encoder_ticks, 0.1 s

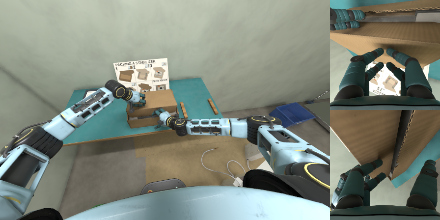R joints 49 38 -93 99 -21 -31 -75, 524 -13 145, 73 53 -44, -52 0 -85, 83, tips 16 -12 130, 19 87 120, -19 88 119, -19 -6 129. L joints 58 30 -68 82 63 -60 -48, 594 66 200, 35 -38 -86, 14 93 -35, 4, tips 19 10 131, 19 -10 131, -19 -10 131, -19 11 131. Torso joints 791. Base. Head -9 53. Camera 124 -11 723, 59 -9 -80, -15 -99 0
2609,2478,989,3179,1809,1691,1190,83,16,-12,130,19,87,120,-19,88,119,-19,-6,129,2711,2390,1280,2979,2768,1365,1500,4,19,10,131,19,-10,131,-19,-10,131,-19,11,131,791,0,0,2048,1949,2653

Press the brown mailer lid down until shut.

2597,2493,987,3209,1799,1674,1190,85,16,-14,130,19,87,121,-19,88,118,-19,-5,129,2711,2389,1280,2977,2768,1365,1499,6,19,11,132,19,-11,131,-19,-10,132,-19,11,131,791,0,0,2048,1949,2653
